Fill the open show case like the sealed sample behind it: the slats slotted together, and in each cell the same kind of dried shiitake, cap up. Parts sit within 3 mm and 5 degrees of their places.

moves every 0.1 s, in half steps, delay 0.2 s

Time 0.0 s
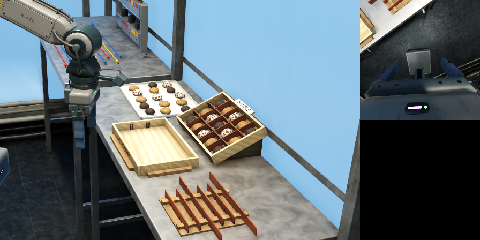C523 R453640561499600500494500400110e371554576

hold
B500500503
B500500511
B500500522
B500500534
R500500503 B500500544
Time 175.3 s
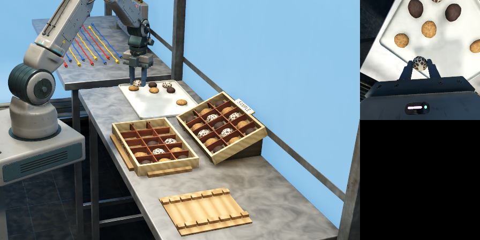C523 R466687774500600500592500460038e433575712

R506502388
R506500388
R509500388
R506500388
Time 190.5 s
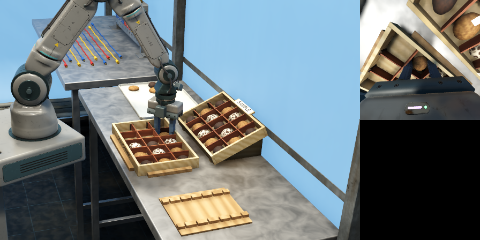C523 R496699686500600500592500461043e447569673

hold
hold
R500482500
R500464500
R499446499
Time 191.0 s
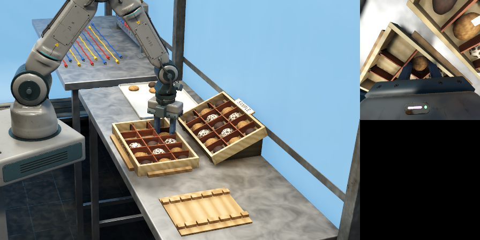C523 R496699686500600500592500461043e447569673

R497440506
R499444534
R500456569
R498478598
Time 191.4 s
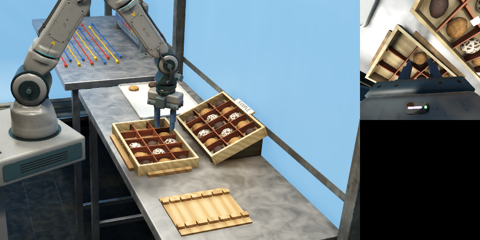C523 R496689686500600500592500461043e440564672

R498496611500500500505
R498504613
R498504613
R498504613
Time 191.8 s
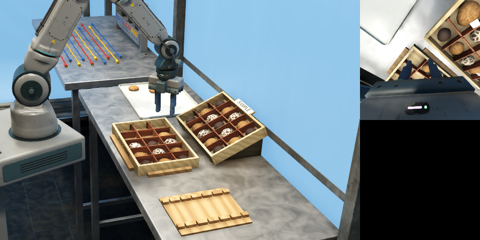C523 R496683704500600500592500461048e438564679

R498504613
R498506613
R498506613
R498504613
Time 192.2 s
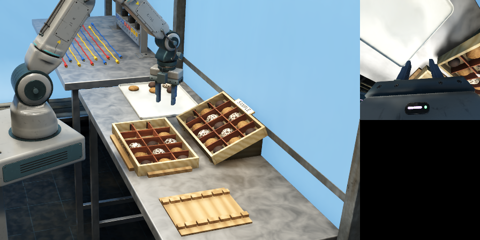C523 R495684728500600500592500461048e441568690

R498504613
R498504613
R498504613
R499504612
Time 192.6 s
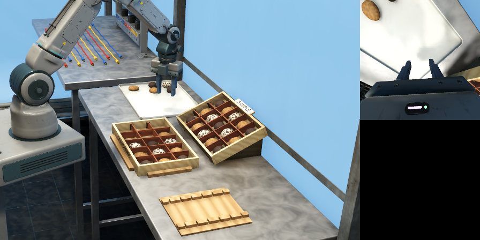C523 R495685752500600499592500461048e444575702

R499504612501502499500
R496504612
R496506612
R499508612
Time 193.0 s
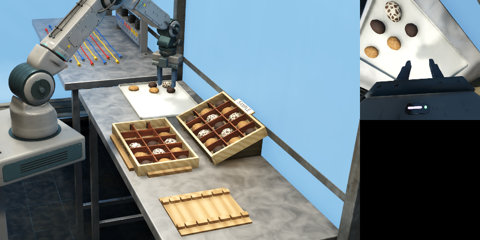C523 R495686776500600499592500461048e446586716

R500510608
R499514588
R498518562
R500512533
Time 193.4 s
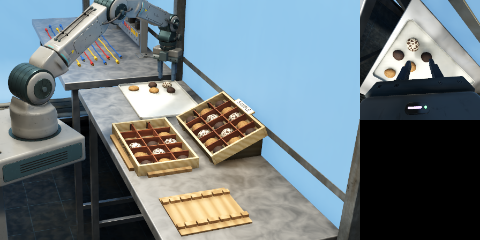C523 R494688799500600499592500460048e447602730

R501504511
hold
R500498500501500501500
hold
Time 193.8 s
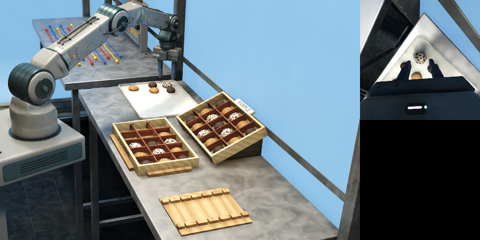C523 R494690808500600499592499460048e447612736

hold
hold
R501516499
R504532498
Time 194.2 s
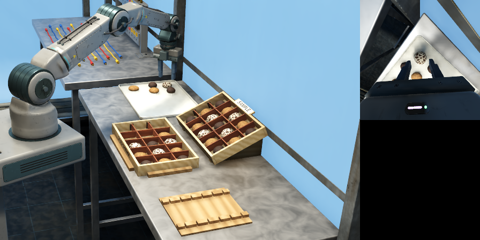C523 R494690808500600500592500460048e447612736

R503540500
R501536501
R500528500
R500516500
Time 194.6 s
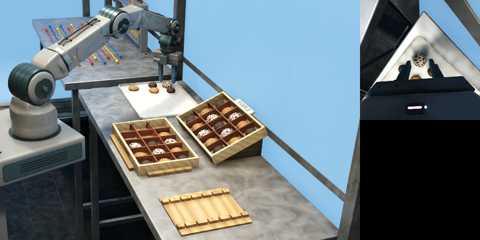C523 R494695808500600500592500460048e448614737

R501506499
hold
R500500500500500500497
R500500500500500500496
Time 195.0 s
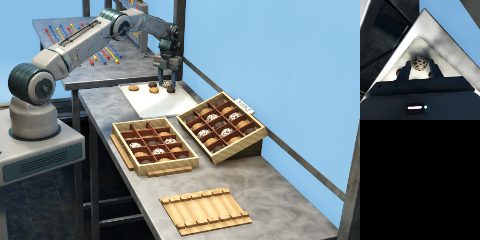C523 R494700808500600500592500460048e448616737

R500500500500500500497
hold
R500500500500500500497
hold
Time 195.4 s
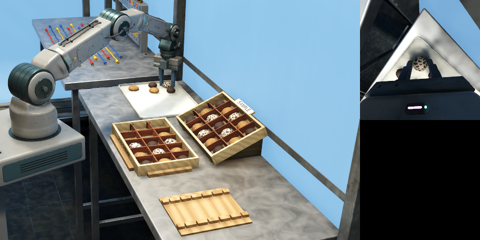C523 R495700808500600500592500460042e448616737

hold
R499500499500500500497
hold
R500500500
hold
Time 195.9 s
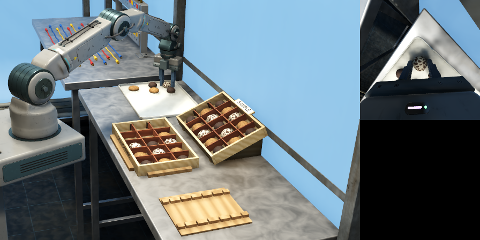C523 R494700808500600500592500460039e448616737

hold
R500486500
R500470500
R500454500
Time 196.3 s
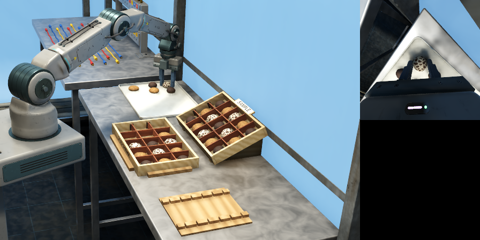C523 R494700808500600500592500460039e448616737

R500448494
R497450468
R493456435
R492472407
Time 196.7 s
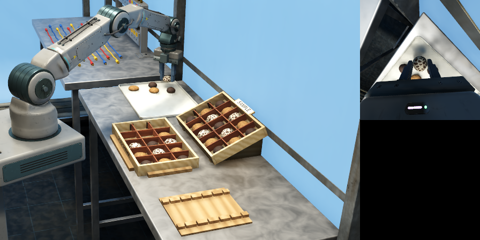C523 R494692808500600500592500460039e447612736

R488490396
R490502392
R490500392
R488500390
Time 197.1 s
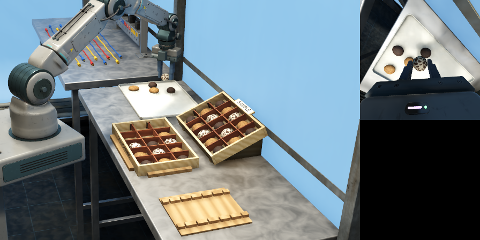C523 R493686791500600500592500460039e446593724

R488500390
R490502392
R490502392
R490500392
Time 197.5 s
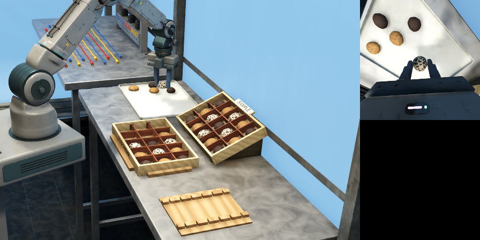C523 R490686768500600501592500460039e443579710

R490500392
R490500392
R490502392
R490500392
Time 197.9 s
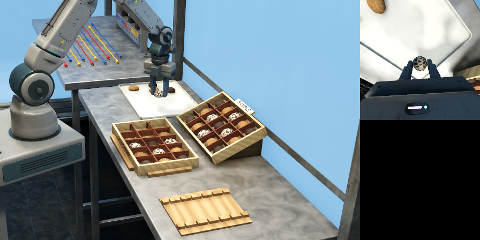C523 R488686745500600501592500460039e439570698

R490500392
R490500392
R490502392
R490502392
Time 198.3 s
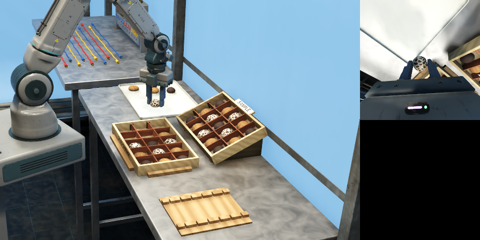C523 R486686722500600501592500460039e435564686

R490502392499500499500
R490504392
R490508397
R493518418
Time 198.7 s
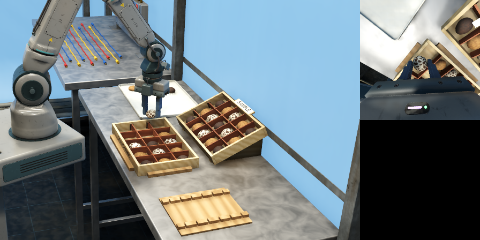C523 R484686699500600501592500460039e431560676

R495522442
R498516472
R498506490
hold
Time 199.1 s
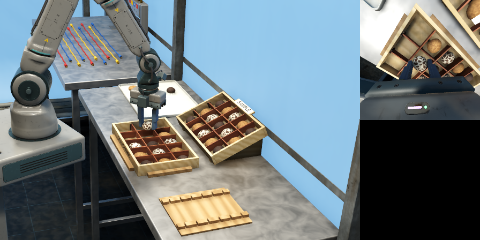C523 R482690682500600501592500460039e431560670

hold
hold
hold
hold
hold
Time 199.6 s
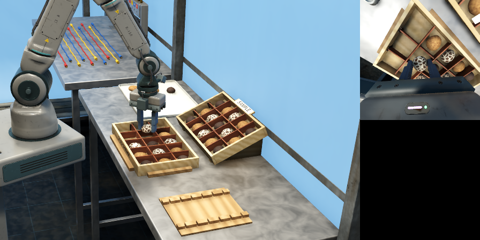C523 R482690680500600500592500460039e431560670

hold
R500502500
R501506501
R501510501
R501512501
R500512500
R500512500
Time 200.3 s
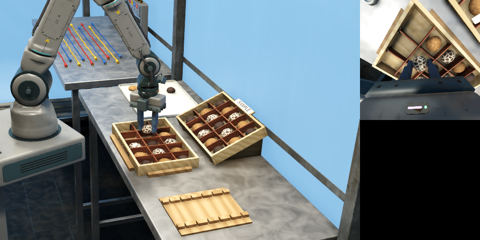C523 R482691681500600500592500460039e433560670

R500512500
R500512500
R500510500
R500510500
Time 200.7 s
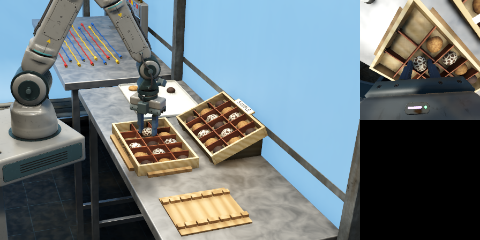C523 R482694681500600500592500460039e435562670

R500512500
R500512500
R500512500
R499510501
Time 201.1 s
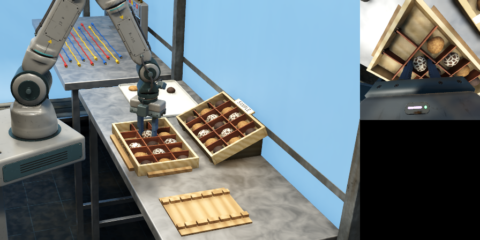C523 R482696681500600500592500460039e437563671

R500508500
hold
hold
R500500500
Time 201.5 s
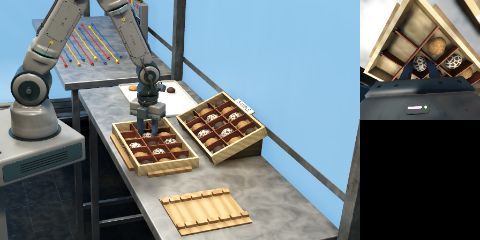C523 R482699681500600500592500460039e439564671

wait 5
R501500501500500500504
hold
hold
R500500500
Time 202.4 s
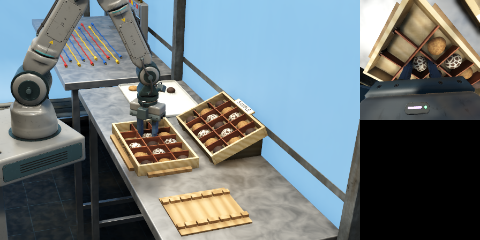C523 R482699681500600500592500460042e439564671

hold
hold
hold
hold
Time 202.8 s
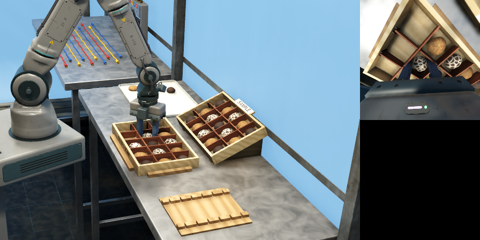C523 R482699681500600500592500460043e439564671

R500490500
R500482500
R500482500
R500488500
R500494500
hold
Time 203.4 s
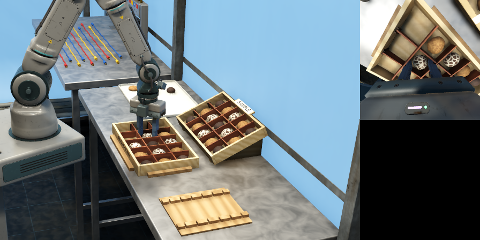C523 R482696681500600500592500460042e437562671

hold
R500500500500500500497
hold
hold
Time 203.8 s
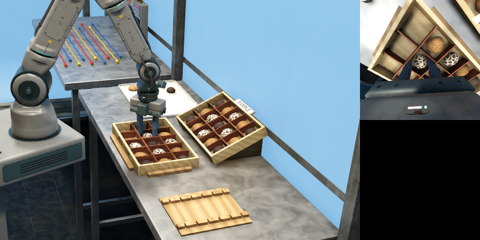C523 R482695681500600500592500460043e436562671

hold
hold
hold
hold
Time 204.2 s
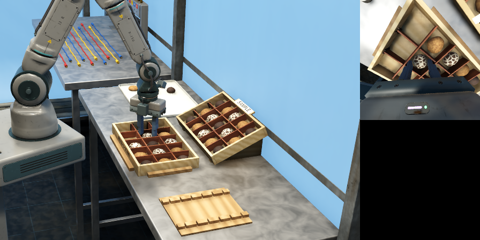C523 R482695681500600500592500460040e436562671

R500488500
R500476500
R500464500
R500460506
